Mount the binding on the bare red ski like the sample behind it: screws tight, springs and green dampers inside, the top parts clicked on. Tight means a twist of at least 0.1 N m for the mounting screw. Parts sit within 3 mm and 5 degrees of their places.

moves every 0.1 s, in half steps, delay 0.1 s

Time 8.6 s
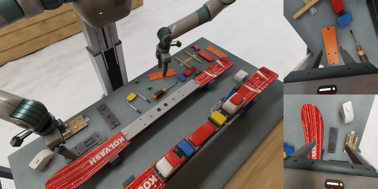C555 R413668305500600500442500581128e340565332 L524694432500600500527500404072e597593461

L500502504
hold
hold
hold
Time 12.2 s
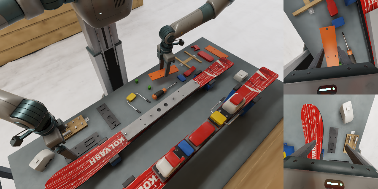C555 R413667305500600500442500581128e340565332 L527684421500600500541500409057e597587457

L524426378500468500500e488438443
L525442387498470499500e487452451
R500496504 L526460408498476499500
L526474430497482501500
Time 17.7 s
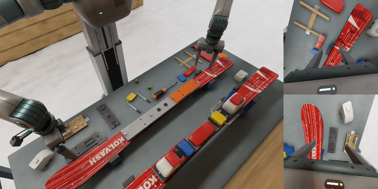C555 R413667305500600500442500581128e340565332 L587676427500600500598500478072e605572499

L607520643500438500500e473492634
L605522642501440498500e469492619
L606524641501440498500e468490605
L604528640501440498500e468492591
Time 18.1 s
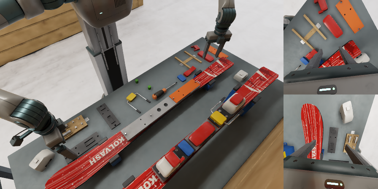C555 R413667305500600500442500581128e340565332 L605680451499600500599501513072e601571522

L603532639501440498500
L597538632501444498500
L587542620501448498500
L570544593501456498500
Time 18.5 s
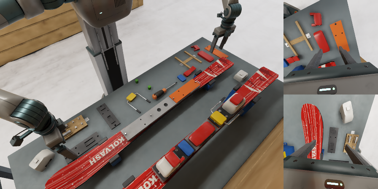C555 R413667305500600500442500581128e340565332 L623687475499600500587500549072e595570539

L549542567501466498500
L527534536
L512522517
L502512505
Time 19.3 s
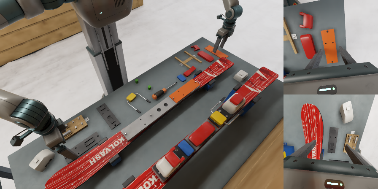C555 R413667305500600500442500581128e340565332 L630694484500600500579500562072e595572539

hold
hold
L497498501
hold
hold
L497498501
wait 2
L496508500
L496518500498500499500
L496528500
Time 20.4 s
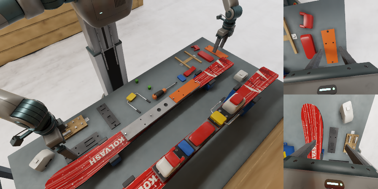C555 R413667305500600500442500581128e340565332 L629695483500600500579500562072e595572538

L497530501
L497524501
L497516501
hold
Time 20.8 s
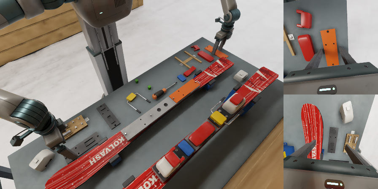C555 R413667305500600500442500581128e340565332 L629700483500600500579500562072e596574536

hold
L499500502
hold
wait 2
L497498501500500500460
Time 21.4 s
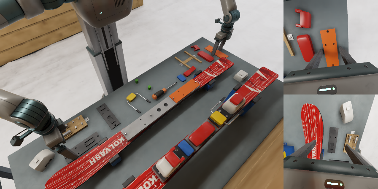C555 R413667305500600500442500581128e340565332 L629700483500600500579500562072e596574536

L497498501500500500460
L497498501500500500460
L497498501500500500490
L499496502500500500490
L499490502500500500490
L497478501
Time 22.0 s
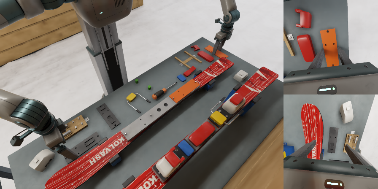C555 R413667305500600500442500581128e340565332 L629700483500600500579500562057e596574536

L493444496500502500500
L484410487500506500500
L463380470500514500500
L442370455500524500500
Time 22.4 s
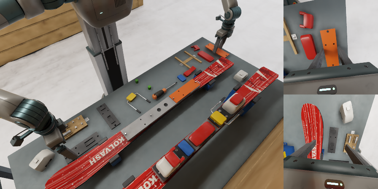C555 R413667305500600500442500581128e340565332 L628691482500600500580500560057e593570542

L418378436500532500500
L403394422500534500500
L388414410502536501500e517486475
L381430402502536501500
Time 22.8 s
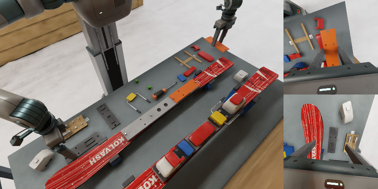C555 R413667305500600500442500581128e340565332 L617673474501600500588500548057e592567545

L374444399501536503500
L371456397499536502500
L369466396499536502500
L370472394499536502500e545502379
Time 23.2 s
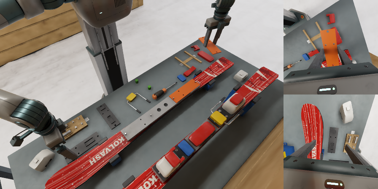C555 R413667305500600500442500581128e340565332 L597663457501600500596499529057e596566537

L368478393499536502500e544500359
L368484393499536502500
L368488393499536502500
L368492393499536502500
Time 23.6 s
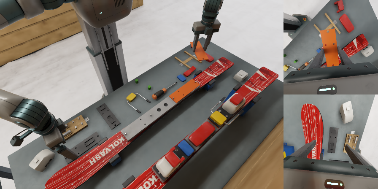C555 R413667305500600500442500581128e340565332 L576660439501600500600499509057e603567515

L368496393500534500500e508514310
L368500393500534500500e492518301
L368502393500536500500e477518300
L371504392499536502500e462520309
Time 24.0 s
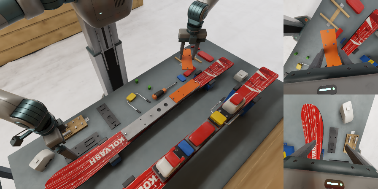C555 R413667305500600500442500581128e340565332 L551659419501600501599499486057e604570476

L369506391499536502500e449520313
L371510392499536502500e434520319
L371512392499536502500e424520330
L372514393497536501500e413520340
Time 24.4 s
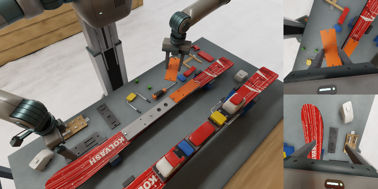C555 R413667305500600500442500581128e340565332 L533660403500600501595500469057e598572452

L373514392497534501500
L373516392497534501500
L373516392497534501500
L373518392497536501500
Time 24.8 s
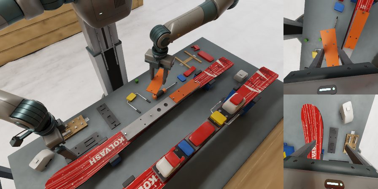C555 R413667305500600500442500581128e340565332 L509663382500600501585500448057e577577421

L376520391497536501500e374518390
L379522390497536501500
L388522392497534501500
L400522401497530501500
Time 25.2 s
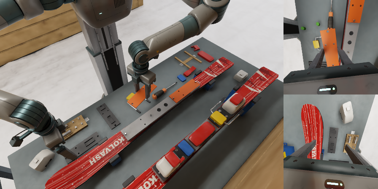C555 R413667305500600500442500581128e340565332 L488667363500600501573500432057e556580403

L423518417497524501500
L448514434497518501500
L476508454497512501500
L495504475
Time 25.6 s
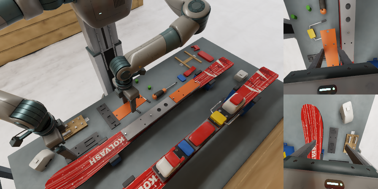C555 R413667305500600500442500581128e340565332 L475670349500600501563501422057e543583396

L504500488
hold
L505498498
hold
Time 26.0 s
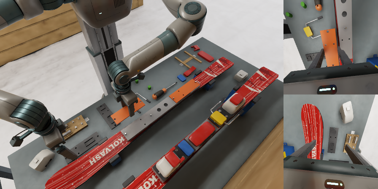C555 R413667305500600500442500581128e340565332 L475671347500600500561500421057e542583396

L502498501
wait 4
L502498505
hold
hold
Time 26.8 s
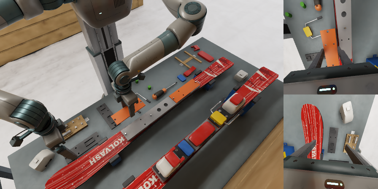C555 R413667305500600500442500581128e340565332 L475671346500600500561500421057e542583396

hold
hold
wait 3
L516496486
L530496466e496492496
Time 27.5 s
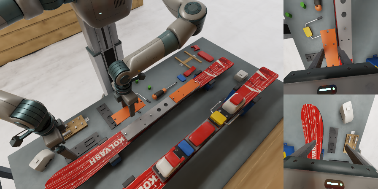C555 R413667305500600500442500581128e340565332 L476671346500600500561500421057e542583396

L552496441
L560500429
L556512437
L541524454
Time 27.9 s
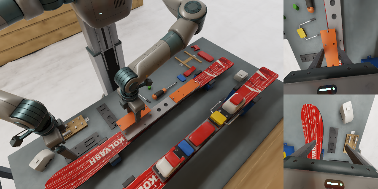C555 R413667305500600500442500581128e340565332 L484671337500600501561501421057e542582396

L523526476
L512518490
L503510499
hold
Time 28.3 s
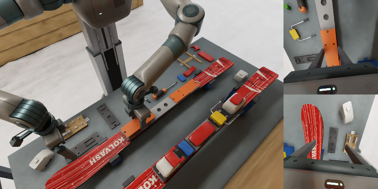C555 R413667305500600500442500581128e340565332 L488675332500600500561500421057e540585396

L501502503
L501500503
hold
hold
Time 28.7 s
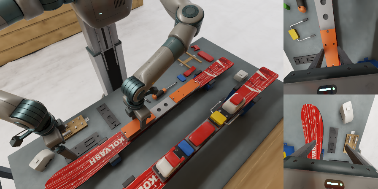C555 R413667305500600500442500581128e340565332 L488676332500600500561500421057e540585396

hold
L500500504
L500502504
L500506504
L501508503
L501510503
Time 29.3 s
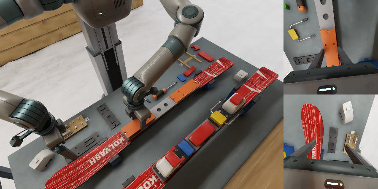C555 R413667305500600500442500581128e340565332 L488677332500600500561500421057e540586396

L501514503
L500516504
L500516504
hold
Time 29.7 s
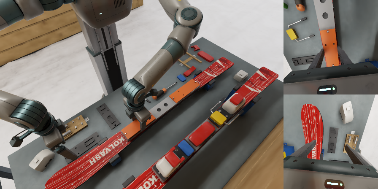C555 R413667305500600500442500581128e340565332 L488679332500600500562500421057e539588396

L500504504500500500500
hold
hold
R501498503500500500460 L500502504500500500511
R501498503500500500460
